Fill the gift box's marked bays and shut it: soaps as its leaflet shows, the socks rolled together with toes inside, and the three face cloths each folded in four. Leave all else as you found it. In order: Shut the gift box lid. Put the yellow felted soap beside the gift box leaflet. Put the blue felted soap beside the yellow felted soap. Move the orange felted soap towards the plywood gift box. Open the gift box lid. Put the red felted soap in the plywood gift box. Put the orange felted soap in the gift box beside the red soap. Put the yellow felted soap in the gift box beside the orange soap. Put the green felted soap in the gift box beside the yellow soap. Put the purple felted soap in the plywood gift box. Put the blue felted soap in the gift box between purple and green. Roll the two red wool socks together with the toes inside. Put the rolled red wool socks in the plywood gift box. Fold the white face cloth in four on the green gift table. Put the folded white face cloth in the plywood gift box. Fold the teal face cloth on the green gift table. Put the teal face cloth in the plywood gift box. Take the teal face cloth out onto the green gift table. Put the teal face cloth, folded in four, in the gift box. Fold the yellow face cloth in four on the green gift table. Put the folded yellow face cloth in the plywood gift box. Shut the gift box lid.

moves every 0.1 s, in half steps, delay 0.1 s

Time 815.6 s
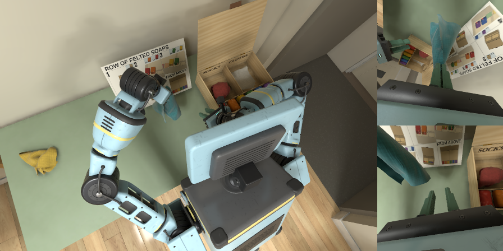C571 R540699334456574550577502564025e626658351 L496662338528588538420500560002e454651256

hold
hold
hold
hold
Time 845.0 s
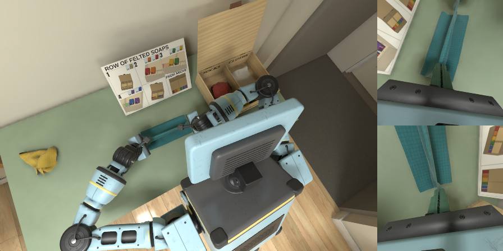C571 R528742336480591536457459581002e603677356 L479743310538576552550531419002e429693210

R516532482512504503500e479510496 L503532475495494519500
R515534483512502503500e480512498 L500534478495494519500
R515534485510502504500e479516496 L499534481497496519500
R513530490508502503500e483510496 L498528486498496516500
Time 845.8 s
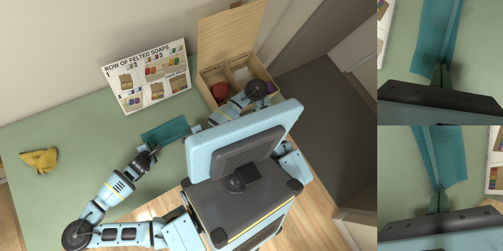C571 R531754328474584548462446575002e596683355 L483755303519584551544539419002e429695212

hold
L492500497499496503500
hold
hold
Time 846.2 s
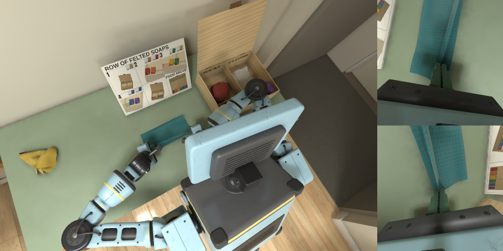C571 R531754328475584548462446575002e596683355 L483755303519583552544540420002e429695212

R508500503502502499518 L490502496497498503522
R510500502
R504498500 L497498497499498503500
hold
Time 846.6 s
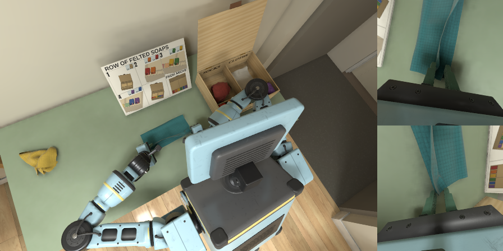C571 R533754329475584549462445575020e596683355 L481756302517584551545539420024e429695211

R502498499 L501498497
R502498499 L500498496
R503494497 L499496492499500503500
R505490496499500498500 L497492488497502503500
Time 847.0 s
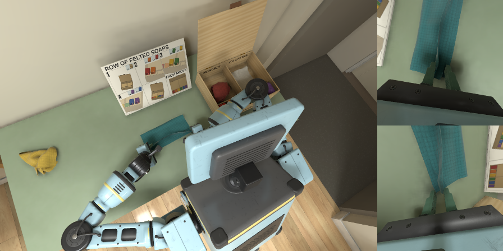C571 R533754328475584549462445575020e596682355 L481755301516584551544540420024e429695211

R508484492497502497500 L496484484495504504500
R508474488494504496500 L495476483491504504500
R504464490489508494500 L496464484490508506500e501476502
R501456491484514494500 L493456488489512509500e500470506
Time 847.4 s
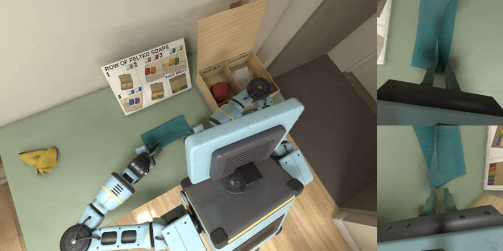C571 R534749326478586546462449577020e597680354 L480751298515587546541537417024e429693209

R497450493480520493500 L492450492486516513500
R493450494477522492500 L492450497484516513500
R495470498484514494500 L496468500489510509500
hold
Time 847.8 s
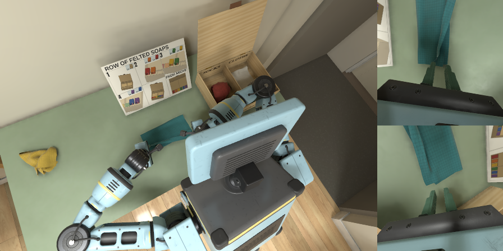C571 R534739325488592536471462588020e599675354 L479741297512592537529532410024e430686212

hold
hold
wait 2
L498502501
hold
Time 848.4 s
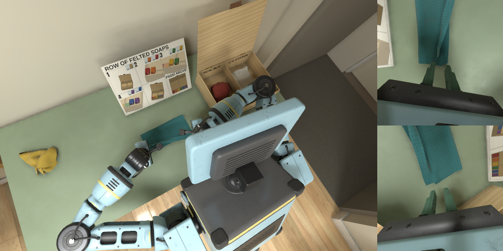C571 R534738325489593534472464589020e599675354 L479740297511593535527531409024e430686213

hold
hold
R498502501499500498514 L498502510496500502510
R498506501497498499500 L494504518494500502500
R498510501495498498500 L491508525490498502500
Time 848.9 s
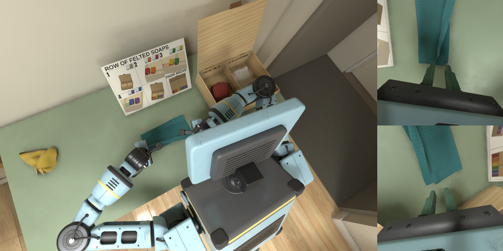C571 R533738325490593534472464589028e598675354 L478740297510593534527530409031e430685215

R498510501494496496500 L486510530488496503500e504484546
R496510500494496496500e501506502 L487514531489496505500
R496510500493496499500e503502501 L488514529489498505500
R496510500493496499500 L488516529489498505500
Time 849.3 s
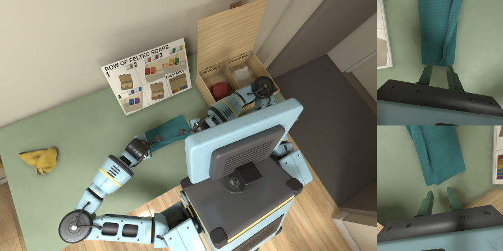C571 R533741325491595530469469590034e599677354 L476743304507596527528524407034e430683224

R498514501494496496500 L487522527489496505500
R496510502495494498500 L487522527489496505500
R497510499493494499500 L489524524487496505500
R497510499492496497500 L490524524489496505500
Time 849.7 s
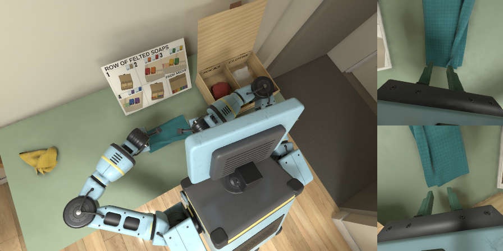C571 R532743325492596525465474590034e599679355 L473747310504598518530517406034e432682234

R496510500494496496500 L490526524491496504500
R496510500495496498500 L490530517489496505500
R497510499495496498500 L493532509488496503500
R498512501493496499500 L503526497490498502500
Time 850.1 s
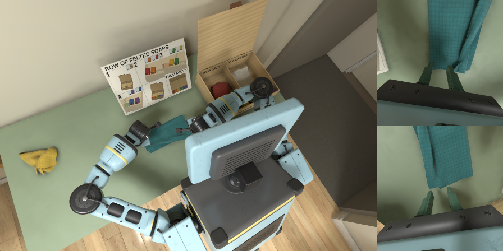C571 R531745325493598520462479590034e599681355 L471753315500600509532509406034e435683243

R497512499492496497500 L512520482493500503500
R497510499494496496500 L516510471496500502500
R496510500495496498500 L519504468
R496510500495496498500 L518500466
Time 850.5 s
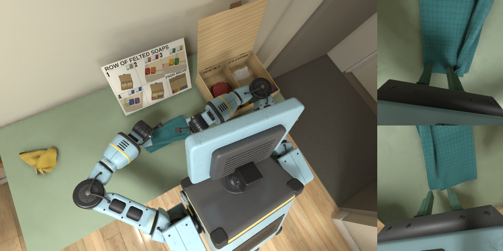C571 R531748325495599515458485590034e599684356 L473758311498600504533504406034e435685245

R498510501494496496500 L519500468
R497510499492496497500 L519500468
R496510500493494499500 L519500468
R496510502495494498500 L518500466
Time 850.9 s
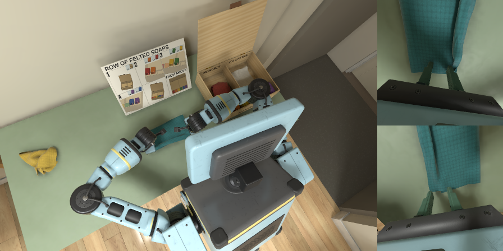C571 R530750325496599510456489589034e599686356 L477758305498600504533504406034e434685241

R497510499495496498500 L517500469e496496484
R497508499495498498500 L513500475e497494488
R498506501497498497500 L510500483e500498496
L505500491e498500496
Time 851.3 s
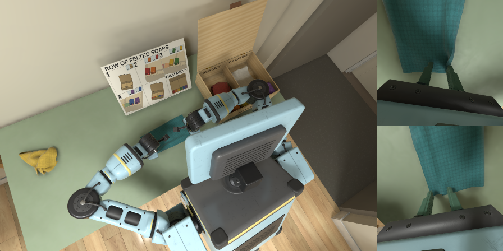C571 R529752325498600505452494588034e599688356 L481758297498600504533504406034e433685238

Le499500498
hold
hold
hold
